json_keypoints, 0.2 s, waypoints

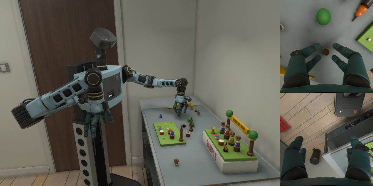R 280 -370 270, 0 0 -100, 0 100 0, 112, tips 19 -66 131, 19 66 131, -19 66 131, -19 -66 131. L 453 365 68, 0 0 -100, -46 -89 0, 29, tips 19 23 130, 19 -22 131, -19 -23 130, -19 23 130. Base. Camera 762 -957 652, -41 86 -30, 91 42 -5
{"right": {"points": [280.0, -369.8, 389.9, 279.7, -435.6, 269.9, 279.8, -303.9, 269.9], "thumb": [18.6, -65.9, 131.1], "index": [18.6, 65.8, 131.2], "middle": [-18.6, 65.8, 131.2], "ring": [-18.6, -65.8, 131.2]}, "left": {"points": [453.8, 364.8, 188.1, 442.1, 343.5, 68.1, 464.6, 386.7, 68.1], "thumb": [18.6, 22.9, 130.5], "index": [18.6, -22.0, 130.5], "middle": [-18.6, -22.8, 130.2], "ring": [-18.6, 22.6, 130.2]}, "base": [0.0, 0.0, 0.000]}

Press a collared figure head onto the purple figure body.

{"right": {"points": [280.1, -370.1, 389.9, 279.8, -435.7, 269.7, 279.8, -304.0, 270.0], "thumb": [18.6, -65.8, 131.2], "index": [18.6, 65.7, 131.2], "middle": [-18.6, 65.7, 131.2], "ring": [-18.6, -65.7, 131.2]}, "left": {"points": [440.5, 372.4, 190.6, 428.0, 349.4, 70.6, 452.2, 395.8, 70.6], "thumb": [18.6, 24.1, 131.0], "index": [18.6, -25.0, 131.5], "middle": [-18.6, -24.3, 130.8], "ring": [-18.6, 24.1, 130.8]}, "base": [-0.1, 0.0, 0.000]}
